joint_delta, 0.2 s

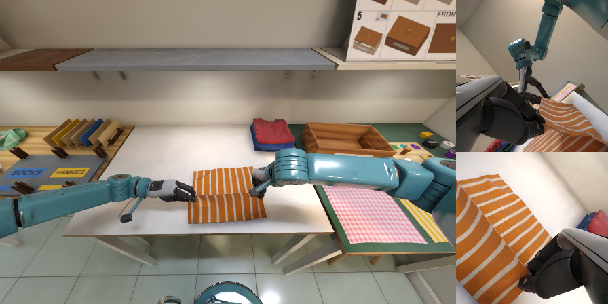R joints 77 39 -88 123 47 -81 71, 420 -106 864, -21 -5 -98, 95 24 -22, 0, tips 15 40 125, 21 49 125, 5 48 126. L joints 62 58 -91 94 -6 46 56, 406 123 857, 3 -71 -71, -3 71 -71, 0, tips 16 -43 124, 22 -51 126, 5 -47 125. Torso joints 281. Base. Head 0 46. Camera 159 0 1337, 70 0 -72, 0 -100 0

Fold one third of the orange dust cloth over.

R502482497452518509489500t504533484i498479489m500489494 L496481503465503512496501t504471485i497523489m500510494 E500499
